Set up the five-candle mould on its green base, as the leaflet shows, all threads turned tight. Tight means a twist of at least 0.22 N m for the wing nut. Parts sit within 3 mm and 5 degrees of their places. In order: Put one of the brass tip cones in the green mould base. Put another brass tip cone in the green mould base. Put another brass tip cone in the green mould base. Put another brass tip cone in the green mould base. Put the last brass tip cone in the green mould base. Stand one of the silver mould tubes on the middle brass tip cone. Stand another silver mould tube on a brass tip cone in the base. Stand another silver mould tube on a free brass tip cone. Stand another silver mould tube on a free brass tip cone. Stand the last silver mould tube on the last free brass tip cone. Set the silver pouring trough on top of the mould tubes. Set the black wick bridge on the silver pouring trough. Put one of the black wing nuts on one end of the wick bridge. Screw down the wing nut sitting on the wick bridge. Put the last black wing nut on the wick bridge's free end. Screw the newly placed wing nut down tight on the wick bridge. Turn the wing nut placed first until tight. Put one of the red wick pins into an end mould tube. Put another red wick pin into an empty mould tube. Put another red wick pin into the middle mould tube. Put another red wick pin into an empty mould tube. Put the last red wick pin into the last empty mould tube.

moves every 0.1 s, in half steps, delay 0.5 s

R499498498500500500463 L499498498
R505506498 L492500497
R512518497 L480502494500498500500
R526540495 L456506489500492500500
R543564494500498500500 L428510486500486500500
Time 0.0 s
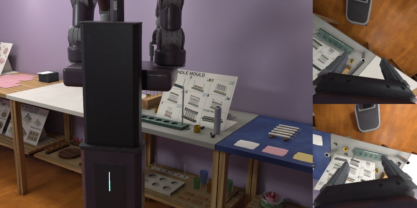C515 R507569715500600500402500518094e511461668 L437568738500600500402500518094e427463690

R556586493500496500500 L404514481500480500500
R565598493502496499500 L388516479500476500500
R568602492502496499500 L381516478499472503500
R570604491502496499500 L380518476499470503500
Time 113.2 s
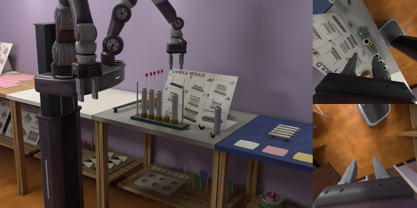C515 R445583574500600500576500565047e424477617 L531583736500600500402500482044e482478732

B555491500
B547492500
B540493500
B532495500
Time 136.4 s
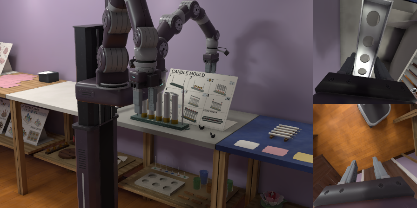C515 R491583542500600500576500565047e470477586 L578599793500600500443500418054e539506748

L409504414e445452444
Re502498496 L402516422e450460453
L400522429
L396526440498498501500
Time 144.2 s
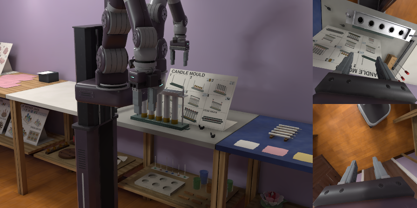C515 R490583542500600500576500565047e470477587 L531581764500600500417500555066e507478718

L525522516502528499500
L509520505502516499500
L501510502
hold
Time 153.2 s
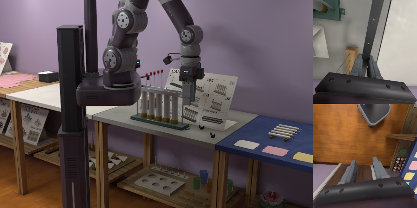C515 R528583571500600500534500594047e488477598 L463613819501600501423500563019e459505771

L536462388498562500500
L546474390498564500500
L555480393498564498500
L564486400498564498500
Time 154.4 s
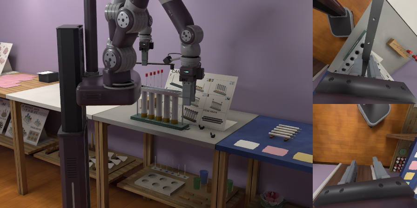C515 R528583570500600500534500594047e488477598 L486582762499600501518499598019e462475721

L503526495500508498500
L500512498
L498506500
hold
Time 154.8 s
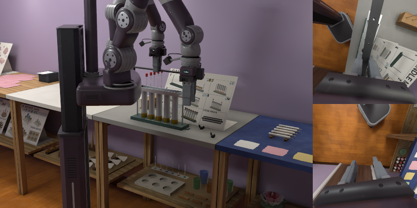C515 R528583570500600500534500594047e488477598 L503591748499600501552500585019e473478723

hold
hold
hold
hold
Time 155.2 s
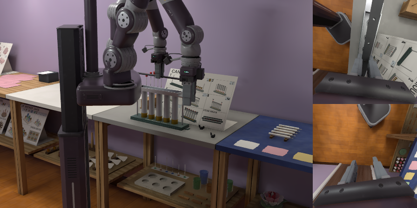C515 R528583570500600500534500594047e488477598 L504597747500600500557499582019e476480725

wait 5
L499502504
L499506504
L499508504
L498508500
L498506500
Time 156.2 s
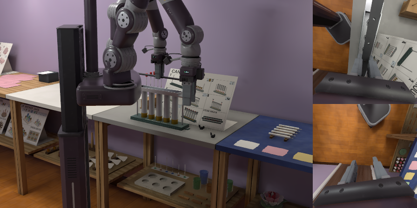C515 R528583570500600500534500594047e488477598 L504597747500600500557499582019e476480725

L498506500
L498506500
L498506500
L498504498
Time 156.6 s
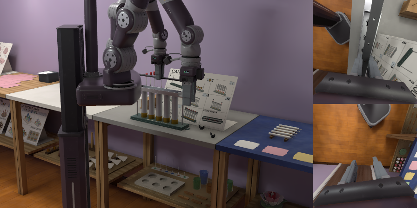C515 R528583570500600500534500594047e488477598 L504599748500600500557499582019e477481726

hold
hold
hold
L498492500
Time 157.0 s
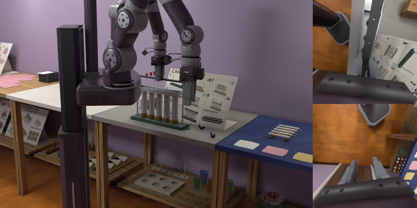C515 R528583570500600500534500594047e488477598 L504600748500600500557499582019e478482727

L498486500
L498484500
L498488500
L498492500
hold
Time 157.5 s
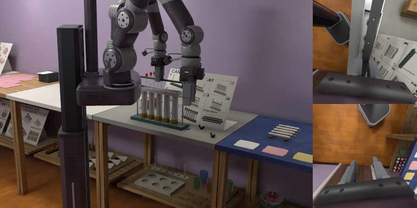C515 R528583570500600500534500594047e488477598 L504600748500600500557499582019e478482727

hold
hold
hold
hold
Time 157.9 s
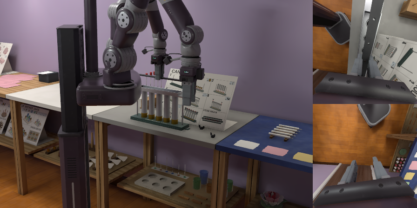C515 R528583570500600500534500594047e488477598 L504598748500600500557499582019e477481726

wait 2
L500500500
L500502500
L498504500
L498504500
L498506500
L498506500
L498506500
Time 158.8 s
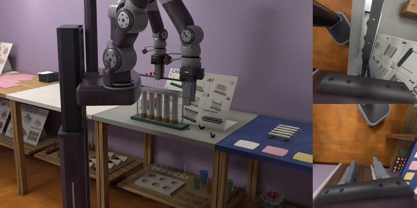C515 R528583570500600500534500594047e488477598 L504598748500600500557499582019e477481726

hold
L498500500
hold
hold
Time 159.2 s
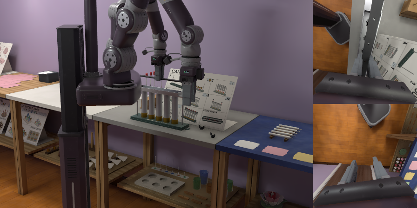C515 R528583570500600500534500594047e488477598 L504600748500600500557499582019e478482727

L498508500
L498520500
L500532500
L500534500
L498530500
L498520500
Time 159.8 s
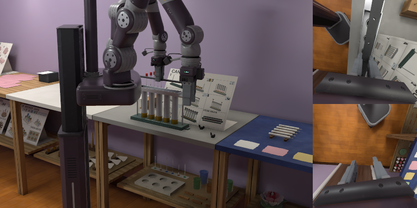C515 R528583570500600500534500594047e488477598 L504601748500600500557499582019e478482728

L498514498
L498510498
L498506500
hold
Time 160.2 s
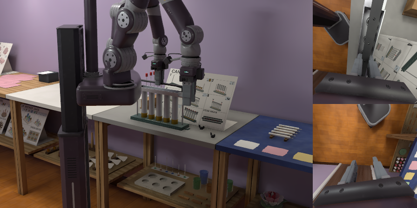C515 R528583570500600500534500594047e488477598 L504608748500600500557500582019e484486732

hold
L498500500500500500513
hold
hold
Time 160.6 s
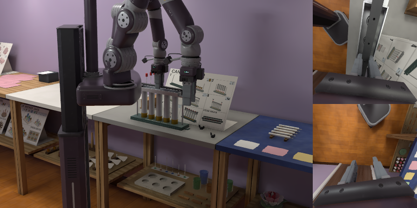C515 R528583570500600500534500594047e488477598 L504611748500600500557499582019e486488733

hold
hold
hold
L498488500500498500510
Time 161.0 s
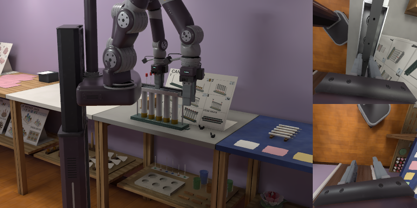C515 R528583570500600500534500594047e488477598 L504611748500600500557500582033e486488733

L500474500
L501464494500502500500
L506460483
L518468457500506500500
L534478430500508500500
L547494410498512500500
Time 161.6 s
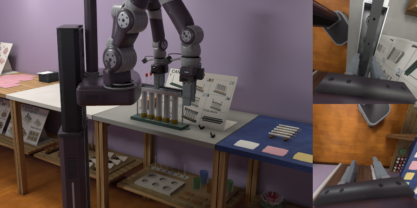C515 R528583570500600500534500594047e488477598 L504610748500600500557500583043e485488733

L558508400498514500500
L564520402498516500500
L569530407498518498500
L574540414498518498500
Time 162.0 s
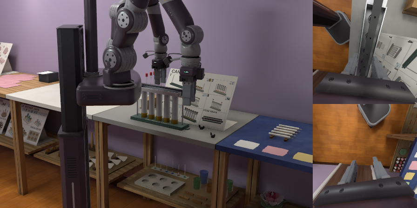C515 R528583570500600500534500594047e488477598 L506603744500600501558499581042e481483727

L579548422498518498500
L583554431498520498500
L586560441498520498500
L585566449498520498500
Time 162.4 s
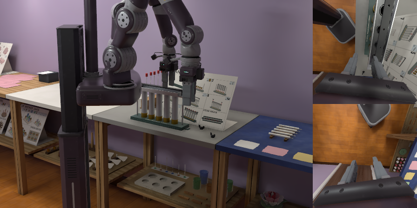C515 R528583570500600500534500594047e488477598 L517604724500600501566499576042e488484717

L587572457498518498500
L588574463498518498500
L588578469498518498500
L583578474497516496500
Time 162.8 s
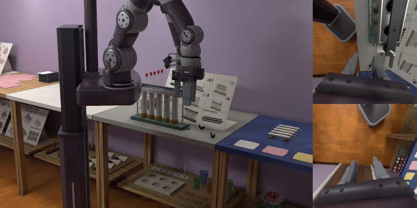C515 R528583570500600500534500594047e488477598 L536615706499600501576500565042e507497706

L574576479497512496500
L559568487499510496500
L541558492500508498500
L524542497
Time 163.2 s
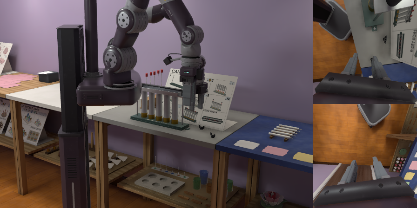C515 R528583570500600500534500594047e488477598 L552627698499600501583500556042e518510702

L512528500
L504514501
hold
L498498502500502498500
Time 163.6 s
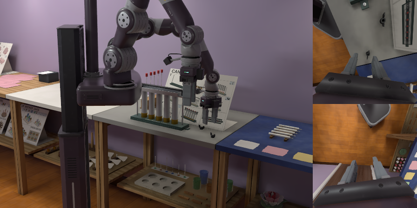C515 R528583570500600500534500594047e488477598 L568644693499600501588501547042e529532698

hold
hold
hold
hold
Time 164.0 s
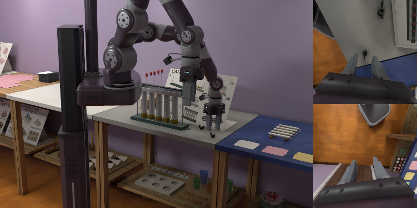C515 R528583570500600500534500594047e488477598 L571649692499600500589501546042e530536698

L498510500
L498520500500498500500
L496532501
L498538502
L496534503
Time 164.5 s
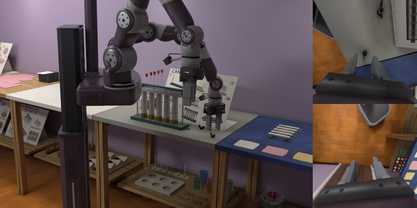C515 R528583570500600500534500594047e488477598 L571649693500600500589500545042e530536698

L498522502
hold
hold
hold
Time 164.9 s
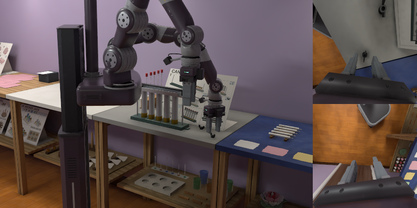C515 R528583570500600500534500594047e488477598 L571653692500600500589500546042e531539698

hold
L498500500500498500460
L498500500500498500460
L498498502500500500463
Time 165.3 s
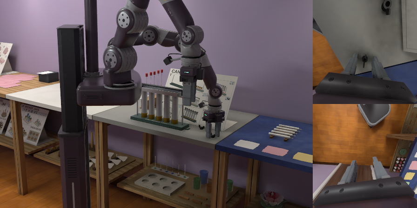C515 R528583570500600500534500594047e488477598 L571659693500600500589500546042e531544698

hold
hold
hold
L498484500
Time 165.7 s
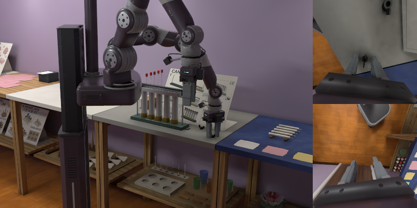C515 R528583570500600500534500594047e488477598 L571659692500600500588500547017e531544698

L498464500500498500500
L496434503500494500500
L491408507500490500500
L482388517500484500500
L473380524500480502500
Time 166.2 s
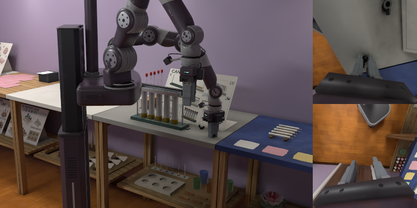C515 R528583570500600500534500594047e488477598 L571659693500600500589500546016e531544698

L461382536498476502500
L448390548500474502500
L434402560500474502500
L425412568500474502500
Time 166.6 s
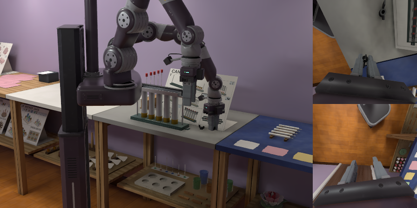C515 R528583570500600500534500594047e488477598 L570644693501600500586499551016e527527699

L422420572500474502500
L422424574500476502500
L423432570500478502500
L430444563501482504500
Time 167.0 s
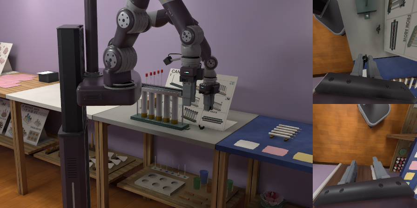C515 R528583570500600500534500594047e488477598 L561620701501600500576499565016e516506706

L441466553501488504500
L455486541500492502500
L473504524
L489512510
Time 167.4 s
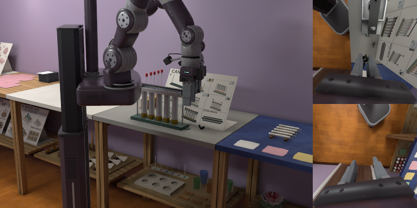C515 R528583570500600500534500594047e488477598 L548606714501600500565499576016e505494712

L496512503
L498506500
L498502500500498500500
hold
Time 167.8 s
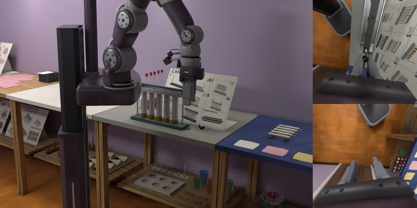C515 R528583570500600500534500594047e488477598 L536598725500600499558500582016e494487717

hold
hold
hold
hold
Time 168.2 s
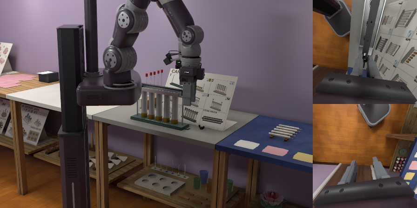C515 R528583570500600500534500594047e488477598 L535601727500600500557500582016e495487718

hold
L496502503
L496506503
L498508500
L498508500
L498508500
L496510501
L496512501
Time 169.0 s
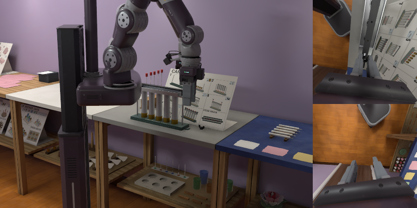C515 R528583570500600500534500594047e488477598 L535601727500600500557500582016e495488718

L498512500500502500500
Re500502500 L498510500500512500500e514502502
L498508500500522500500
L498504500500532498500
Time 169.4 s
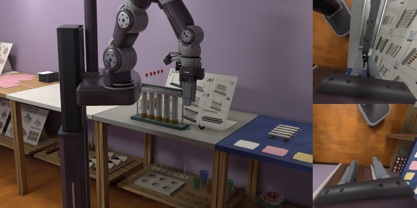C515 R528583570500600500534500594047e488477598 L535603727500600500557500582016e497489718

L498502500500534498500
L498502500500524500500
hold
hold
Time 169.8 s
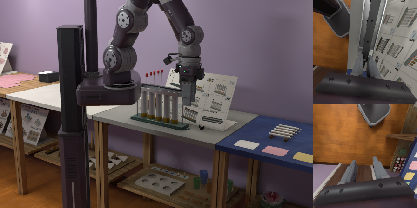C515 R528583570500600500534500594047e488477598 L535606727500600500559500581016e499490719

L498502500500500500528
hold
hold
hold
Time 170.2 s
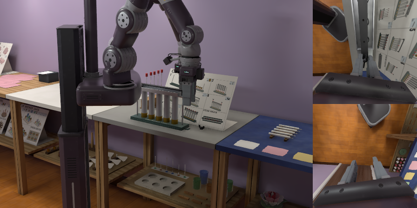C515 R528583570500600500534500594047e488477598 L535606727500600500574500567016e499490719

L497496496
L504488473
L507480450
L490484445
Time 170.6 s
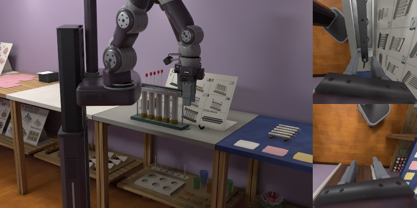C515 R528583570500600500534500594047e488477598 L535606727500600500575500566044e499490719

L465492457
L450498489
L446498520
L452500541
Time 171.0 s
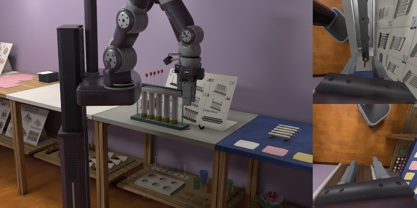C515 R528583570500600500534500594047e488477598 L536606725500600500575500566044e499490717

L463500550
L495500551
L528500542
L546500513
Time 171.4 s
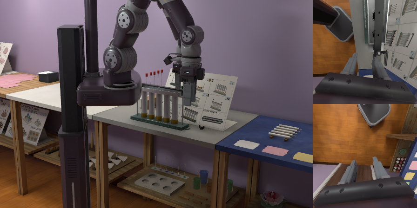C515 R529583570500600500534500594047e488477598 L531604717500600500575500566045e495487713

L550500485
L545498461
L535498448
L501500449
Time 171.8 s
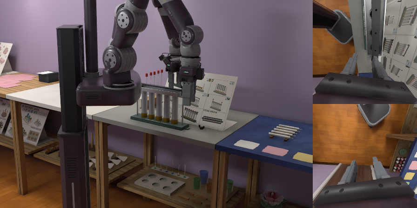C515 R528583570500600500534500594047e488477598 L525604725500600499575500566044e492486718

L468500460
L450498489
L446498518
L452498541
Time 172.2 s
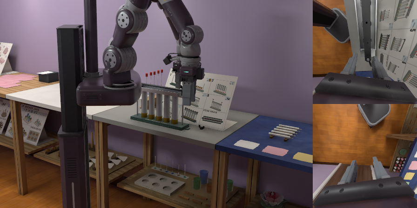C515 R528583571500600500534500594047e488477598 L534604724499600500575500566044e497488717

L461500550
L495500551
L528500542
L546500513
